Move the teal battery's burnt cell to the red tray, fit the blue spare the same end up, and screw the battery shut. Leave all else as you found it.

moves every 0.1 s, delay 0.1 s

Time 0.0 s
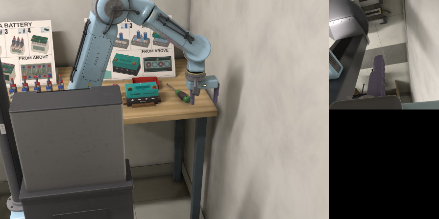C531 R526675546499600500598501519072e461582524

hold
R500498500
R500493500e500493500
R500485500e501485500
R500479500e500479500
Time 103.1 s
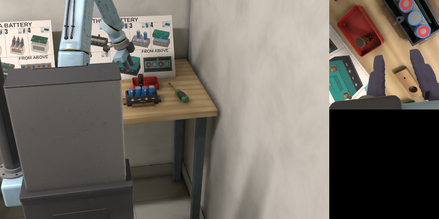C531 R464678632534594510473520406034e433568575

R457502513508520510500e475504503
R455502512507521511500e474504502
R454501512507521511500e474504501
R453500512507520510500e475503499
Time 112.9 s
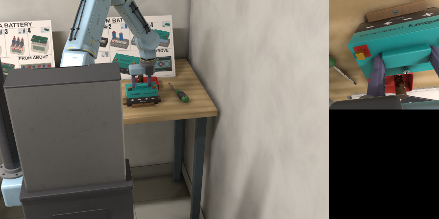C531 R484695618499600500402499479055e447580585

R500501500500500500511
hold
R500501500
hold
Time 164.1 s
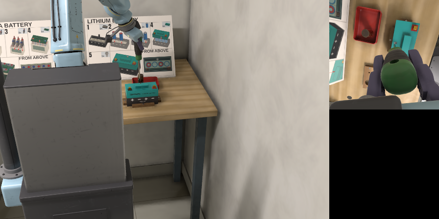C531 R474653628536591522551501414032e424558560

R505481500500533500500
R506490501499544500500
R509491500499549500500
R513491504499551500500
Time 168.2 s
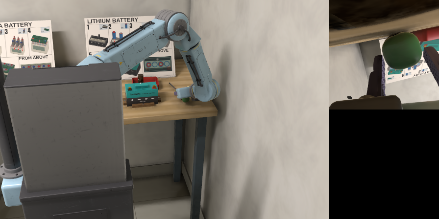C531 R526704628467547582407500462051e505609570

R492455476
R491462476
R493472481
R495479486
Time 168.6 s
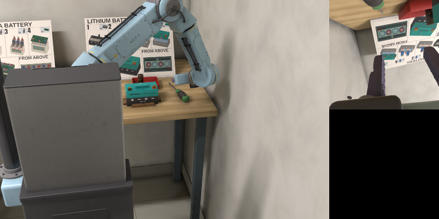C531 R522685619467547582407500463051e499591562

R497489492
hold
hold
hold
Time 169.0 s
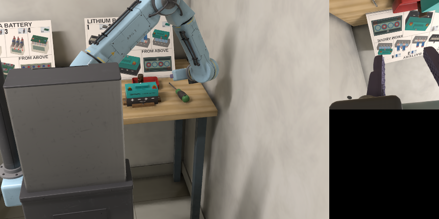C531 R521679615467547582407500463051e497586559

hold
hold
hold
hold
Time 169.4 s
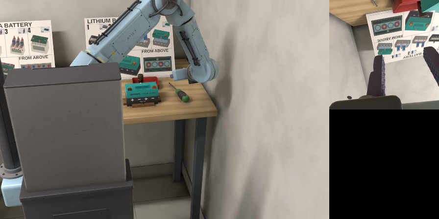C531 R521679615467547582407500462051e497586559

hold
hold
hold
hold
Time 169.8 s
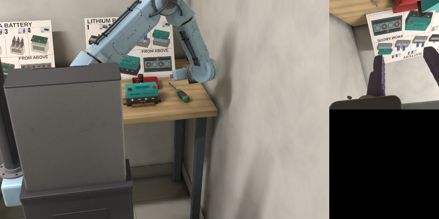C531 R521679615467547582407500462051e497586559

done
